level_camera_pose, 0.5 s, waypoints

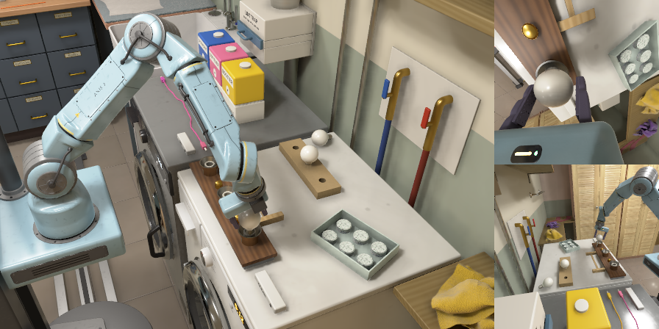R 32 764 806, 27 94 22, 90 -33 28, 61. Base. Camera 883, 0 61 79, 100 0 0
R508691451527594522590467528061 B500500500

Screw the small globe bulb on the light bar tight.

R504694456500600500542500591061
